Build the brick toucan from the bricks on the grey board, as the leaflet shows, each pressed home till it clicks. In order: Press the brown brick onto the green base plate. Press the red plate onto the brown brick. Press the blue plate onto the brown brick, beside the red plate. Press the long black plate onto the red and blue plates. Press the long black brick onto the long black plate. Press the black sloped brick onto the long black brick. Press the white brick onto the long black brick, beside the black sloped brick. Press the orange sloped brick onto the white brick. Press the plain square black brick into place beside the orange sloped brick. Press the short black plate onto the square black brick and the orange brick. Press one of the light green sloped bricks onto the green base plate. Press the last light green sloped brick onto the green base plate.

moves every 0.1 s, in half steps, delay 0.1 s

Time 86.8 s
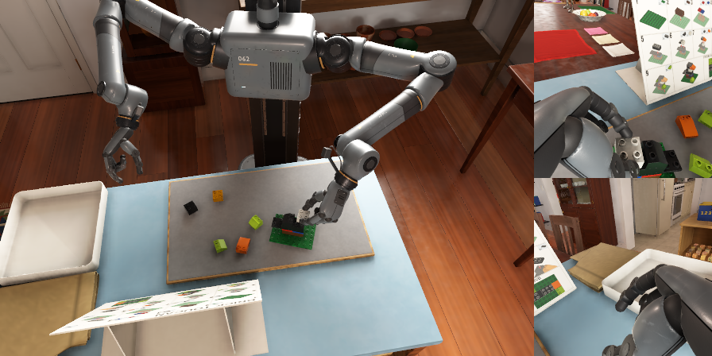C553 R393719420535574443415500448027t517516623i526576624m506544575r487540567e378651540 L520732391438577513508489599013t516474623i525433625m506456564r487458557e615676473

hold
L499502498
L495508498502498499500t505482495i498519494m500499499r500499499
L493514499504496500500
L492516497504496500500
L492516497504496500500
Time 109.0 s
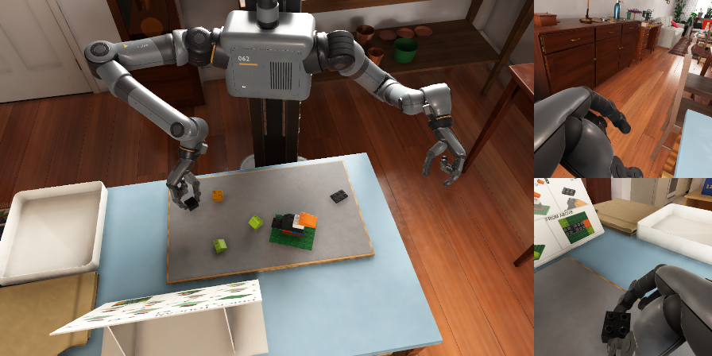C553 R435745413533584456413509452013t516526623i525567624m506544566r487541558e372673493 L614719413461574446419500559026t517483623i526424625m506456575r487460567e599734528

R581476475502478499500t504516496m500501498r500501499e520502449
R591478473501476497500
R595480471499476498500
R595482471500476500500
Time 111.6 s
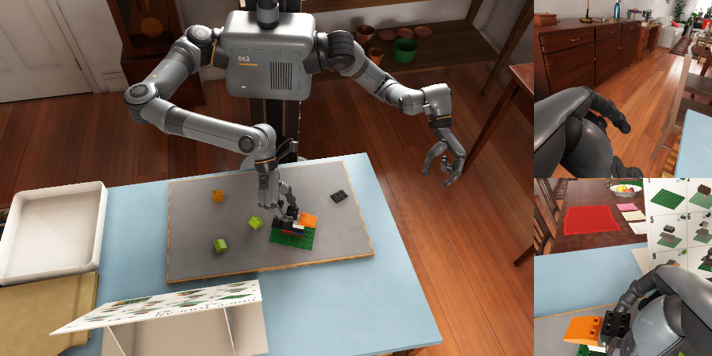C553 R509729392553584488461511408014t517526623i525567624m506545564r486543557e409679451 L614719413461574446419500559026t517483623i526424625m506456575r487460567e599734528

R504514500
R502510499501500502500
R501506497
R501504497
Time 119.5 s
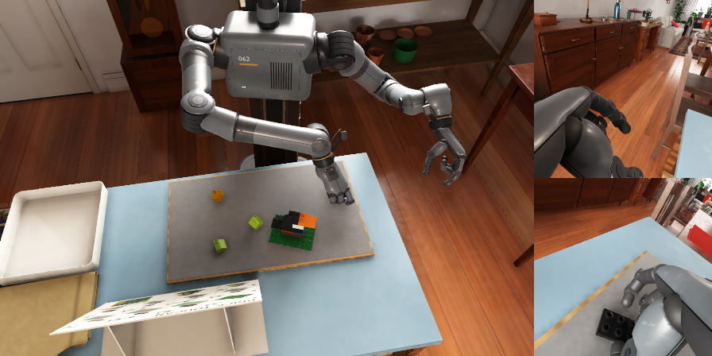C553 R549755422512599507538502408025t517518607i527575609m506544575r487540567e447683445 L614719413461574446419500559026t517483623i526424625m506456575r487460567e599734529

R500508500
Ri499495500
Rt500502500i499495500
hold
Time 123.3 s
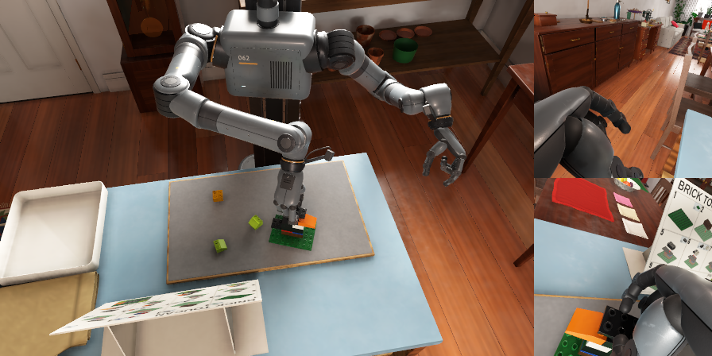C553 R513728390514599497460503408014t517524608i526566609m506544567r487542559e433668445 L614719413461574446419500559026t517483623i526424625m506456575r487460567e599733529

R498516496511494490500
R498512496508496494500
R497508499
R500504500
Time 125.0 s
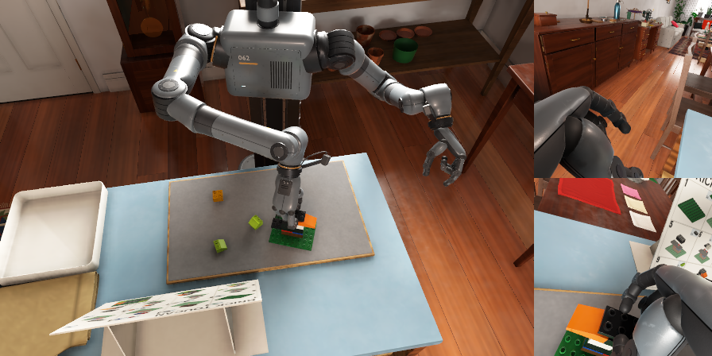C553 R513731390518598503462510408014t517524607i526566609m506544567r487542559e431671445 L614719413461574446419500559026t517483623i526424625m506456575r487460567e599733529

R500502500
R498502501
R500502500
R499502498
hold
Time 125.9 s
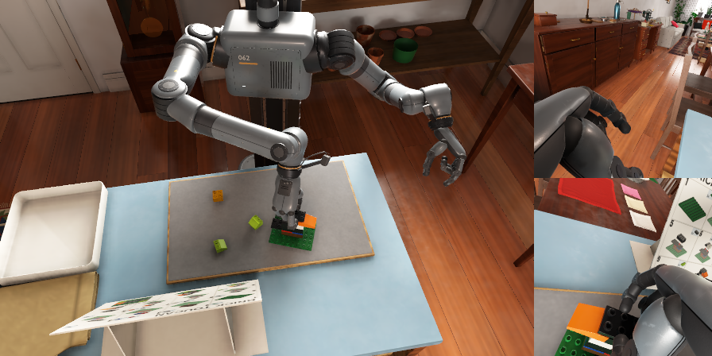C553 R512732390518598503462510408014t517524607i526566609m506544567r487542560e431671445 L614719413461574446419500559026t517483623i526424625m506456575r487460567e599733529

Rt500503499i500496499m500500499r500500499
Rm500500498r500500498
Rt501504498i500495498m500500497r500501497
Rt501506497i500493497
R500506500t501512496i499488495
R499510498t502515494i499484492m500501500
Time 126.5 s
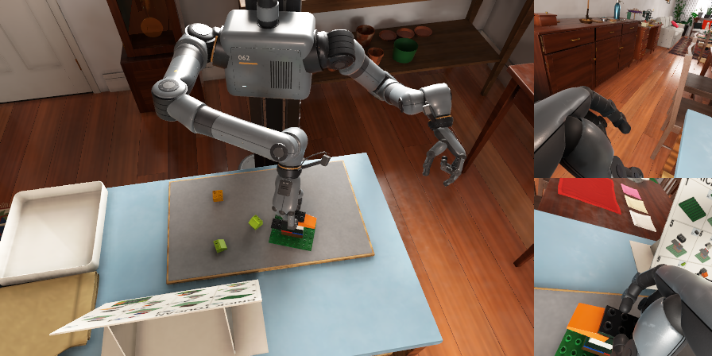C553 R513732390518598503462510408014t517525607i526567609m506544564r486543557e431671445 L614719413461574446419500559026t517483623i526424625m506456575r487460567e599733529

R499516498t502516494m500501500
R499522498t502517493i499483492m500501499
R499528498
R499528498r500500499
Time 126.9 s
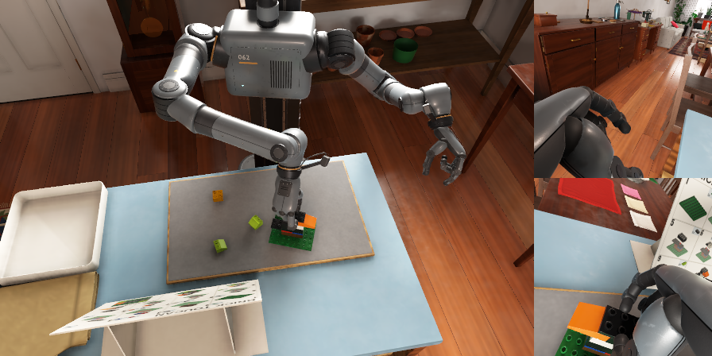C553 R513733390518598502462509408014t517525607i526567609m506545564r486543557e431672445 L614719414461574446419500559026t517483623i526424625m506456575r487460567e599733529

R499528498
hold
hold
R497514499t501508498i499491497
R497504499t500500501i500499500
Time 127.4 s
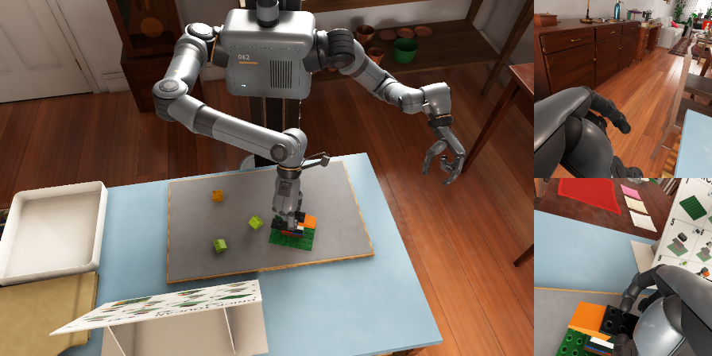C553 R513733390518598502462509408014t517525607i526567609m506545563r486543556e431672445 L614719414461574446419500559026t517483623i526424625m506456575r487460567e599733529

R499502498t500499500i500501500
Rt500498500i500502500
Rt500497500i500503500
Rt500496501i500503500
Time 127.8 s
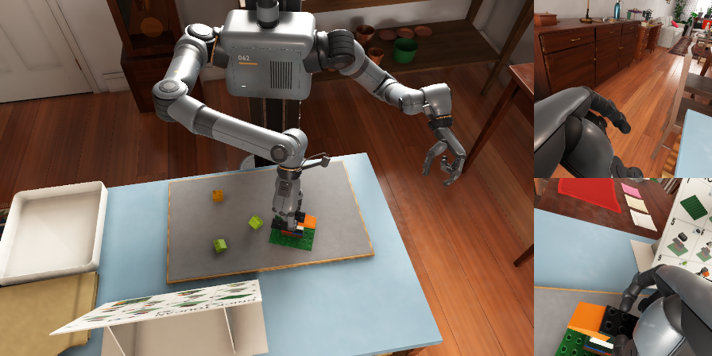C553 R513733390518598503462510408016t517524607i526568609m506545563r486543556e431672445 L614719413461574446419500559026t517483623i526424625m506456575r487460567e599733529

R500500500t500492500i500507500m500499504r500499504
Rm500498507r500499505
Rt500497500m500498507r500499505
R500498500m500500506r500499505
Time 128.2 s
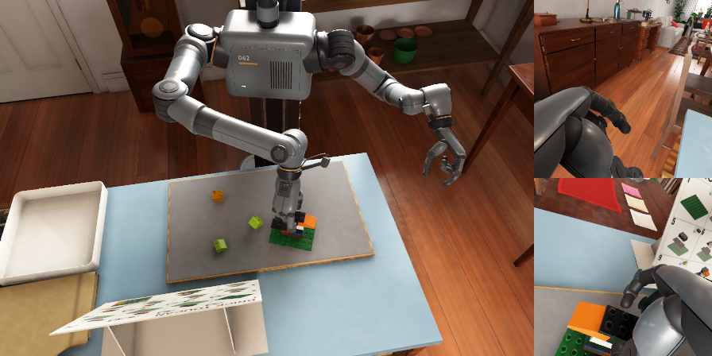C553 R512733390518598503462510408026t517517607i527575609m506543568r487542560e431672445 L614719413461574446419500559026t517483623i526424625m506456575r487460567e599733529

R500498500t501500500m500501505r500499505
Rr500499504
Rm500500502
Rr500500501
R500494500r500500501
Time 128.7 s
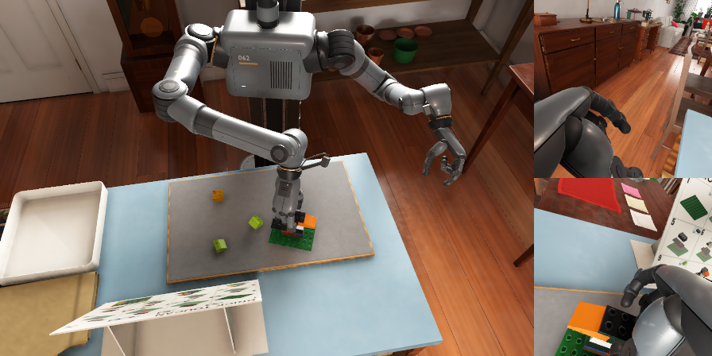C553 R513733390518598503462510408026t517517607i527576609m506544574r487540566e431672445 L614719413461574446419500559026t517483623i526424625m506456575r487460567e599733529

R500486500
R498472501
R499456503
R494454505501504497500
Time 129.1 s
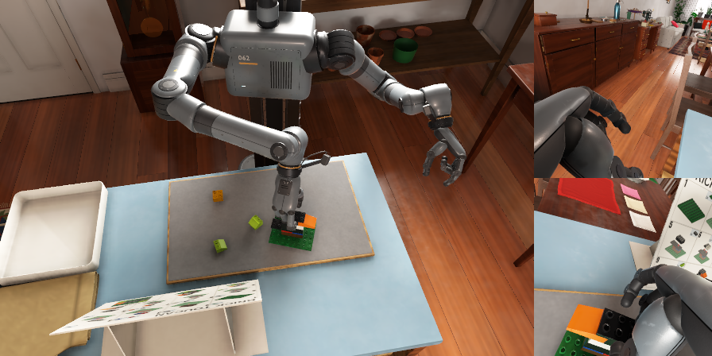C553 R512730390518598503462510408026t518517607i527576609m506544575r487540567e431670445 L614719413461574446419500559026t517483623i526424625m506456575r487460567e599733529

R485462507500508496500
R474484510497514493500
R462510518496522491500
R453532522495528489500e458518509
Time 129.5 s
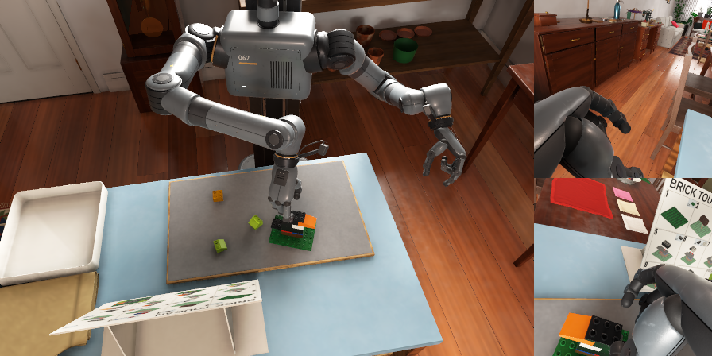C553 R510722391521598501457510410026t518517607i527576609m506544575r487540567e427667446 L614719413461574446419500559026t517483623i526424625m506456575r487460567e599733529

R450544521492530488500e454526510 Le507500501
R449550524492530488500
R447548524490530489500
R447552524491532491500
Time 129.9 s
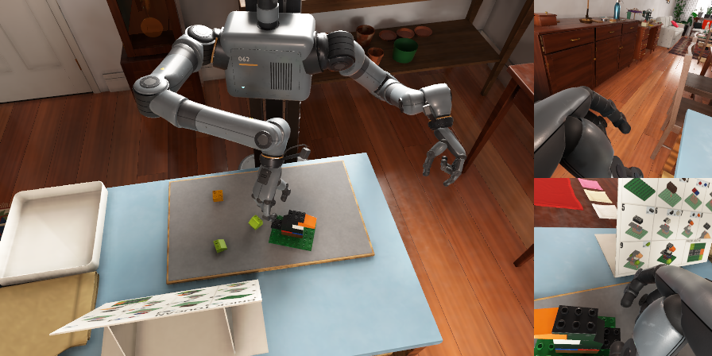C553 R500730396529595490440510421026t518517607i527576609m506544575r487540567e417671449 L614719413461574446419500559026t517483623i526424625m506456575r487460567e600733529

R449550524491532491500
R452548525491528491500
R457542522490524493500
R466532518493520494500
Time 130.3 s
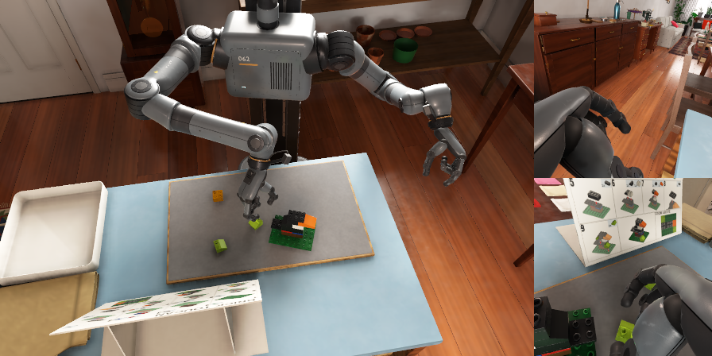C553 R489741401532592477424510435026t518517607i527576609m506544575r487540567e410676451 L614719413461574446419500559026t517483623i526424625m506456575r487460567e600733529

R478522510496516497500
R489512505497508499500
R496506502
R498502501
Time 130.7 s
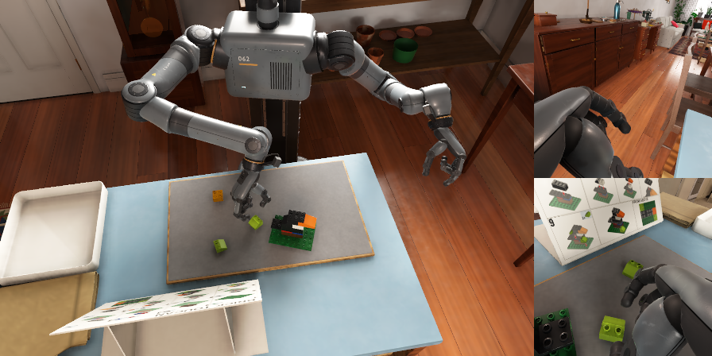C553 R483746403532590469418510444026t518517607i527576609m506544575r487540567e407678453 L614719413461574446419500559026t517483623i526424625m506456575r487460567e600733529

hold
hold
R499508494
R500520487
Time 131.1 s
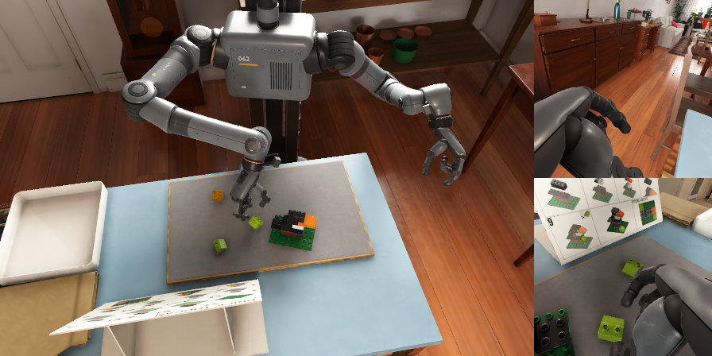C553 R483746403531590469418510444026t518517607i527576609m506544575r487540567e407678453 L614719413461574446419500559026t517483623i526424625m506456575r487460567e600733529

R500532485500498500500
R499538483
R499536487500498500500
R500528496t500503500i500497500
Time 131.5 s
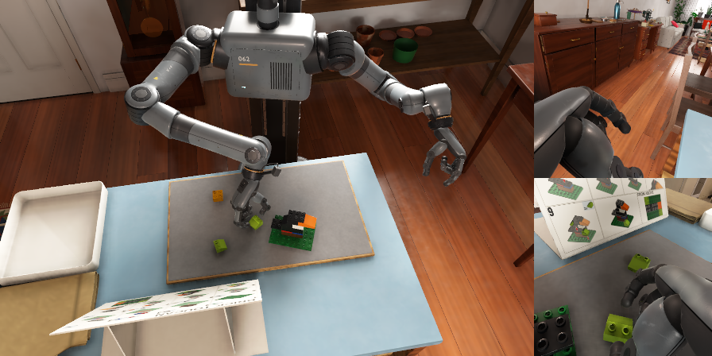C553 R483753399532590470418510443026t518517607i527576609m506544575r487540567e408681452 L614719413461574446419500559026t517483623i526424625m506456575r487460567e600733529

R500518500t500505500i500495500
R500508500
Rt500503500i500495500
Rt500502500i500495500
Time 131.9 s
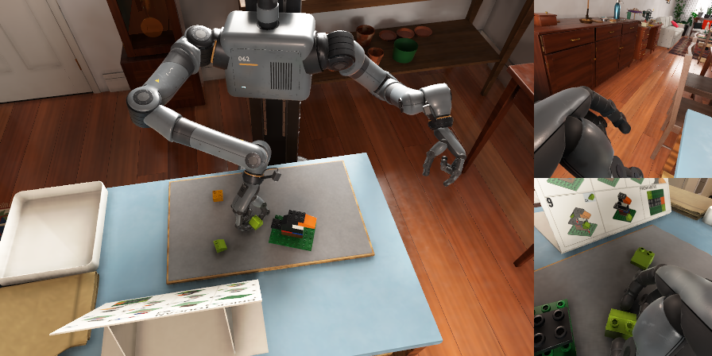C553 R483757399532590470418510443020t518521607i526571609m506544575r487540567e409683452 L614719413461574446419500559026t517483623i526424625m506456575r487460567e600733529

Rt500502500i500495500
Rt500502500i500495500
Rt500499500i500499499
Rt500503499i500496498m500500498r500500498
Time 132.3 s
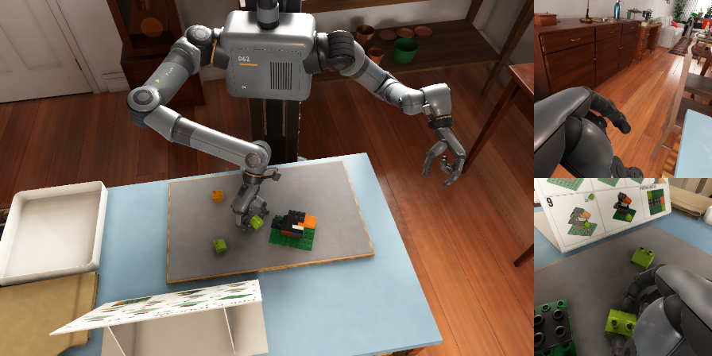C553 R483757399532590470418510443016t518522607i526567609m506544575r487540567e409683452 L614719413461574446419500559026t517483623i526424625m506456575r487460567e600733529

Rt500507498i499493497m500500497r500500497
Rt500509498i499492497m500500497
Rt501509498i499491497m500500497r500500497
Ri499490496m500500497r500500497
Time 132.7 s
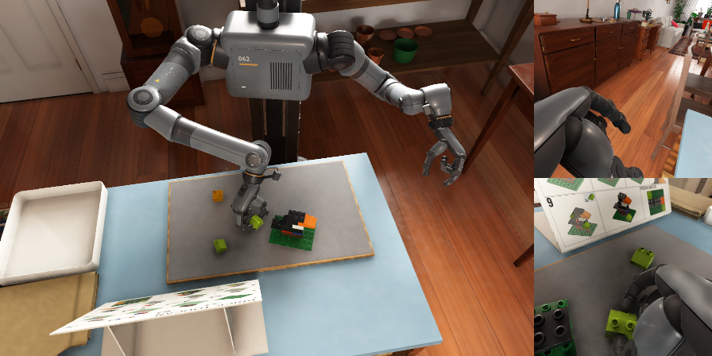C553 R483757399532590470418510443014t517524607i526566609m506544572r487540564e409683452 L614719413461574446419500559026t517483623i526424625m506456575r487460567e600733529

Rt501507498i499491496m500500497
Rt501508498i499490496m500500497r500500497
R499500498t501507498i499491496m500500497
R499496498i499490496m500500497r500500497
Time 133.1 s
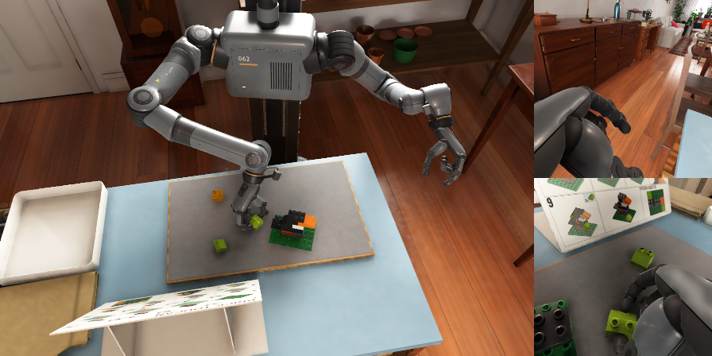C553 R483757399532590470418510443014t517525607i526566609m506544568r487540560e409683452 L614719413461574446419500559026t517483623i526424625m506456575r487460567e600733529

R500490500i499491496m500500497r500501497
R502480504500504500500t501505498i499492496m500500497
R506470504500510500500t501502499i499494497m500501498
R511462506500516500500r500502499
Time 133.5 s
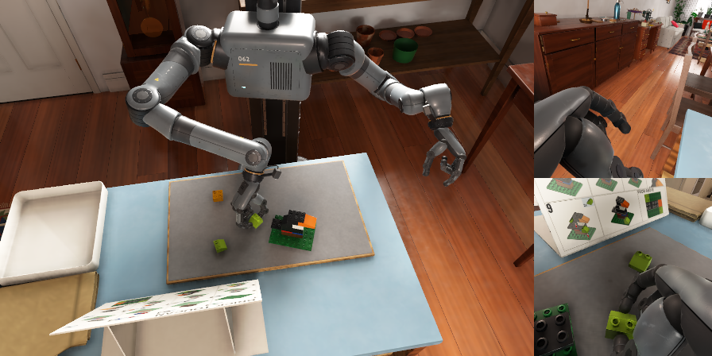C553 R483753399531590469417510445014t517525607i526567610m506544564r487541557e409682452 L614719413461574446419500559026t517483623i526424625m506456575r487460567e600733529

R518458509500522500500
R523458511500528500500r500501500
R526462512500532500500
R526470514500534500500t501503499
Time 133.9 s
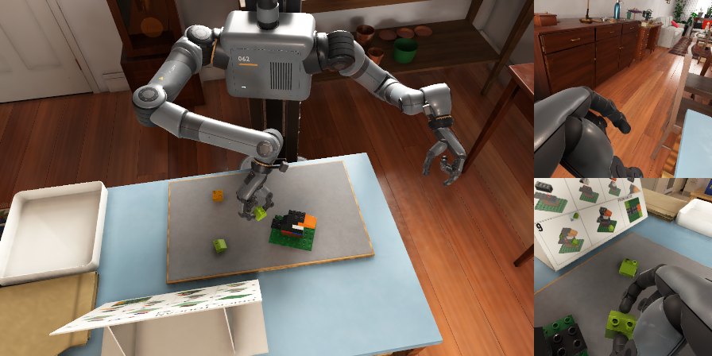C553 R487745401525590464409510460014t517525608i526567610m506545564r486543557e414680449 L614719413461574446419500559026t517483623i526424625m506456575r487460567e600733529

R526480514499534503500t501502499e560490481
R525490515499534503500t501503499e565482483
R526496512501534502500t500504499i499493497e565482488
R526500512500536500500t500503499i499494497e564486490
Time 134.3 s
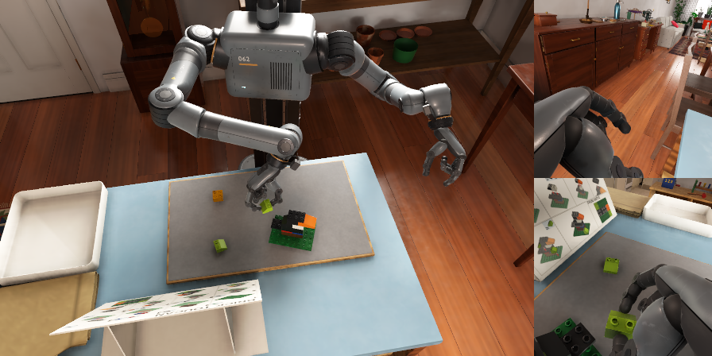C553 R492741404514590458401508485014t518525608i526567610m506545564r486543557e427678446 L614719413461574446419500559026t517483623i526424625m506456575r487460567e600733529

R526502512500534500500t500504499i499493497e562486495 Le500500500
R526506512500534500500t501505498i499492496e563488497
R526508512501534502500t501506498i499491496e562496500
R526508512501534502500t501505498i499492496e561496503
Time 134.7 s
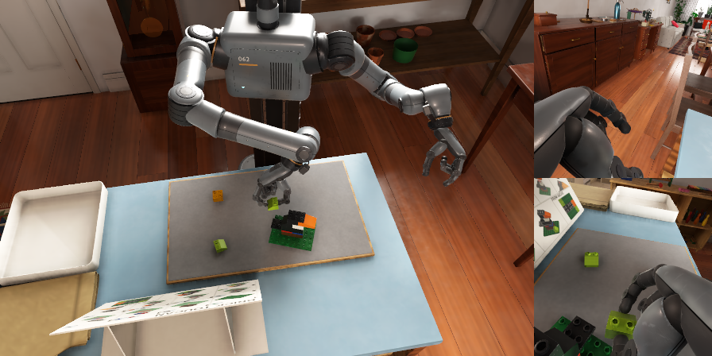C553 R497742406502590456401508511014t517525608i526567610m506545564r486543557e440675444 L614719413461574446419500559026t517483623i526424625m506456575r487460567e600734529

R522516510500532500500t501506498i499491496e557498504
R520520504500528500500t501507498i499490496e549504506
R515520495500524500500i499489495e543506507
R508522488500516500500t501506498i499491495e531508505
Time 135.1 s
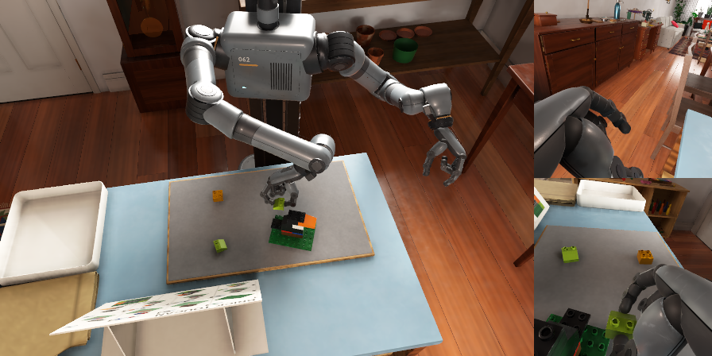C553 R502745408491590457406507534014t517525608i526566610m506545564r486543557e452675445 L614719413461574446419500559026t517483623i526424625m506456575r487460567e600734529

R502520486500508500500t501503499i499493497r500500499e521508503
R499516487500504500500t501502499i499494497e511502504
R498510490e510496502
Rr500500501
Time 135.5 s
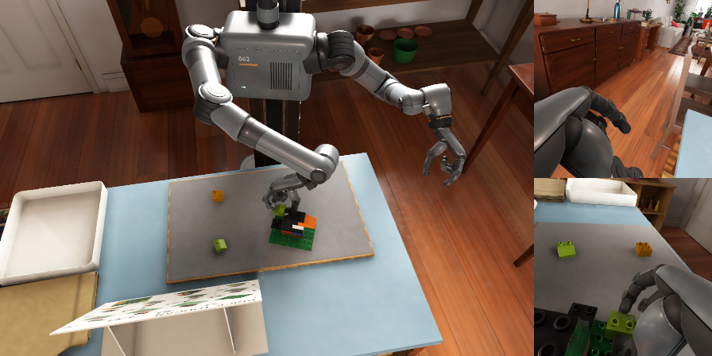C553 R502749405488590457409506540014t517525608i526566610m506545564r486543556e458676446 L614719413461574446419500559026t517483623i526424625m506456575r487460567e600733529

hold
hold
hold
R499506494502498504500
R501512488502496508500
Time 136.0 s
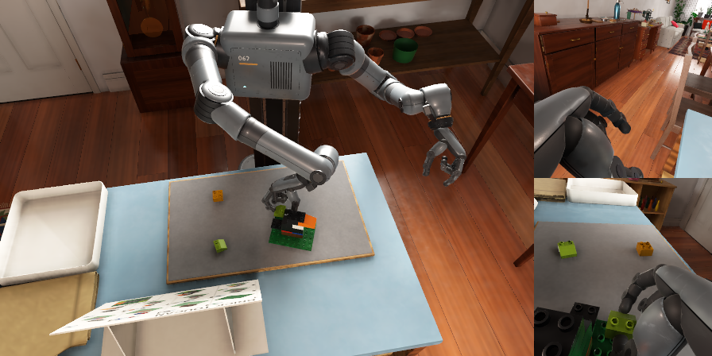C553 R502749404488590457408507540014t518525608i526566610m506545564r486543557e458676446 L614719413461574446419500559026t517483623i526424625m506456575r487460567e599733529

R502516486501496511500
R500516487501498511500
R498512492502498508500
R497506499
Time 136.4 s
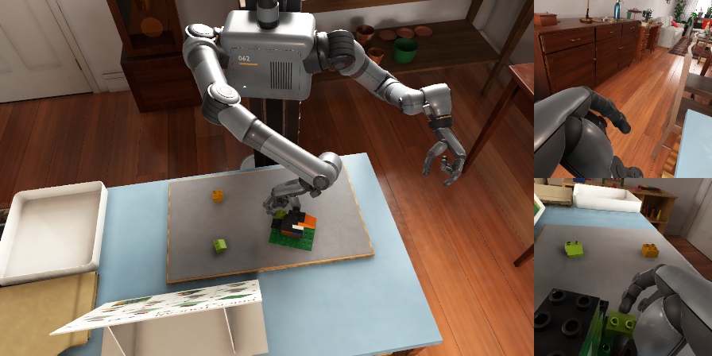C553 R502752402483589458407500538014t518525608i526566610m506545564r486543557e464679448 L614719413461574446419500559026t517483623i526424625m506456575r487460567e599733529

R496504502
hold
R497502499
R499502498
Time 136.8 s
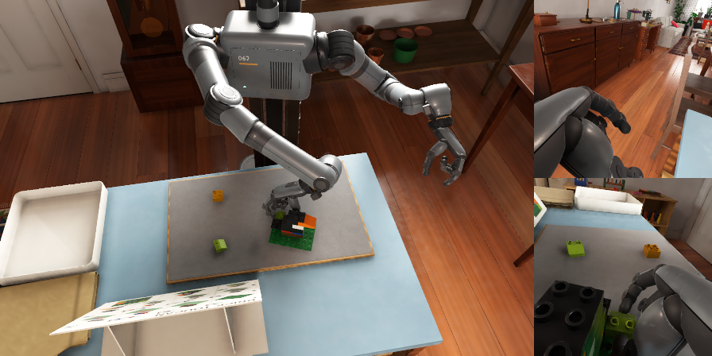C553 R502753402482589458407498537014t518525608i526566610m506545564r486543557e464679448 L614719413461574446419500559026t517483623i526424625m506456575r487460567e599733529

R498502501
R498504501
hold
Rt500503499i499493496
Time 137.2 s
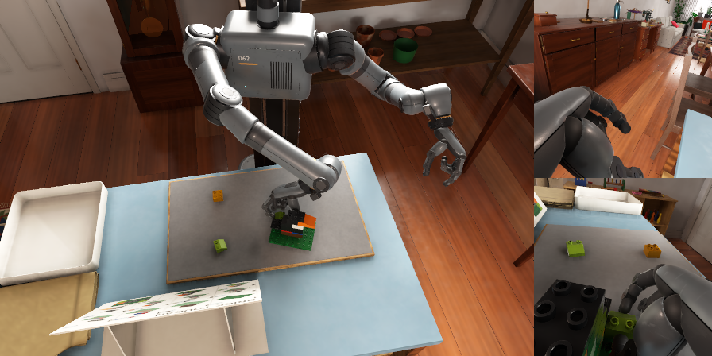C553 R501754401482589458407498537014t518525608i526566610m506545564r486543557e464679448 L614719413461574446419500559026t517483623i526424625m506456575r487460567e599733529

Rt500504499i499492496
Rt500505499i499491496
Rt500504499i499493497
R500500500t500501500i500498499
R500498500t500499500i500501500
Rt500498500i500502500
Rt500497500i500502500
Rt500497500i500503500
Rt500495500i501506500m500499503r500499503
Rt500495500i501507499m500500506r500498506
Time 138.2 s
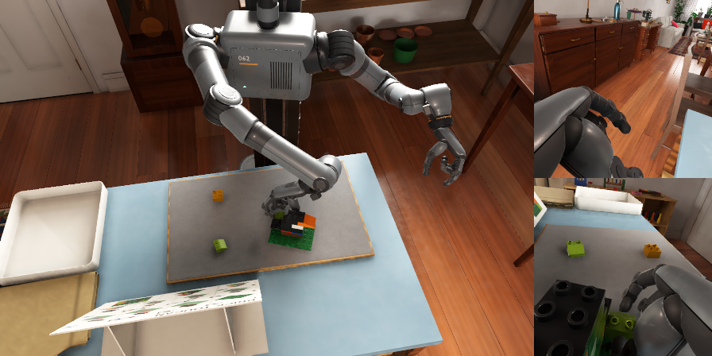C553 R501753401482589458407498537018t518522608i526569610m506545564r486543557e464679448 L614719413461574446419500559026t517483623i526424625m506456575r487460567e599733529

Rm500500506r500498507
Rm500500506r500499505
R498496501m500500505r500499504
R498484501m500499504
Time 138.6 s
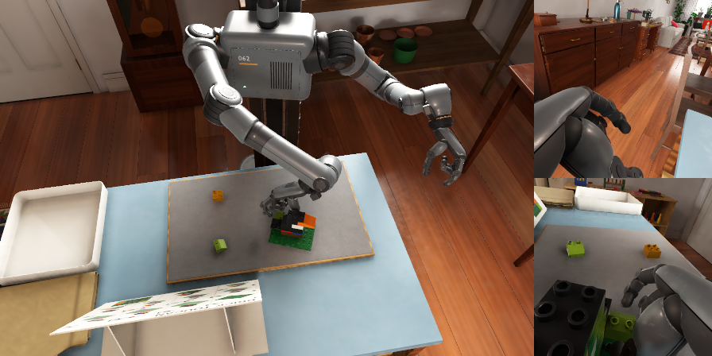C553 R501753401482589458407498537026t518517608i527576609m506544570r487541564e464679448 L614719413461574446419500559026t517483623i526424625m506456575r487460567e599733529

R502472499m500500503
R506468499500496500500
R515476500500486500500
R526488499500476500500
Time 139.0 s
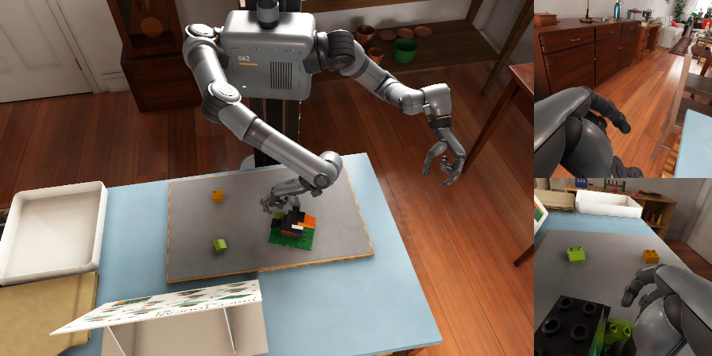C553 R502749401482589458407498536026t518517608i527576609m506544575r487540566e463676448 L614719413461574446419500559026t517483623i526424625m506456575r487460567e599733529

R535498499500470500500
R534502497498472501500
R523506498500478500500
R511512499499488498500
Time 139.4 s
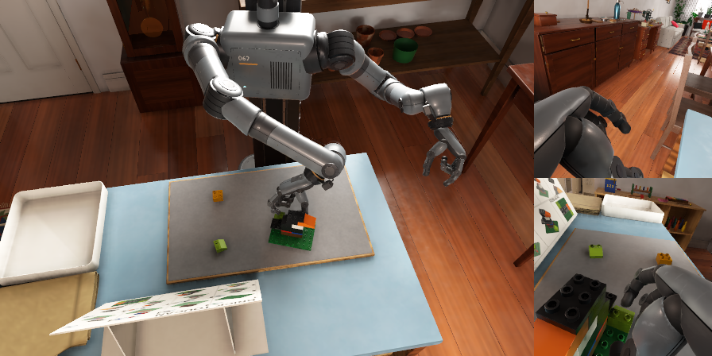C553 R509747401490589455402498517026t518517608i527576609m506544575r487540566e465674448 L614719413461574446419500559026t517483623i526424625m506456575r487460567e599733529

R503516501
R500516500e497518499
R500514500e497518499
R500516500e497520499 Le501500502
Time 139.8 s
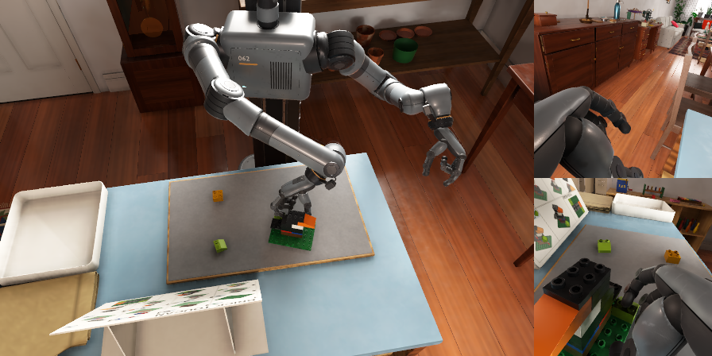C553 R510750401493589454401498512026t518517608i527575608m506544575r487540566e466675448 L614719413461574446419500559026t517483623i526424625m506456575r487460567e600733529

R498518501e496520500
R498520501502500499500i500502502
R501520502i500502503
Ri500503504
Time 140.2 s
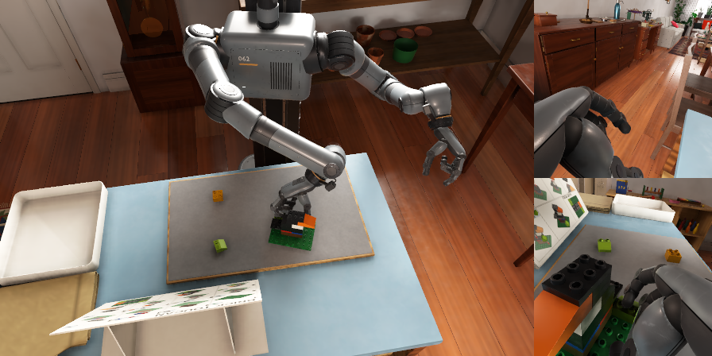C553 R510751400492588454401498512025t518517608i526573606m506544575r487540566e465678448 L614719413461574446419500559026t517483623i526424625m506456575r487460567e600733529

Ri500504505
hold
Ri500504506
R501522502i500505506
R501530502
